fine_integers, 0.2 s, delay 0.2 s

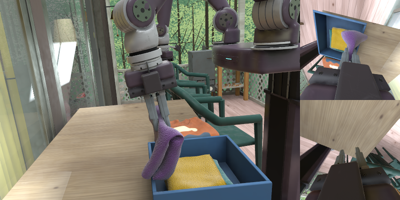R 340 -275 183, -1 0 -100, 58 -82 0, 35. L 449 426 199, -17 -1 -99, 99 -1 -17, 12. Base. Camera 498 886 373, -6 -96 -26, -99 8 -8
34011,-27503,18307,-29908,-9511,80,3491,44884,42585,19851,-21425,-21306,1875,1200,0,0,0

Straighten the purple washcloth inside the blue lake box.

34038,-27504,18305,-29906,-9510,77,3491,43497,42468,19267,-21781,-21660,1107,699,-7,-2,0
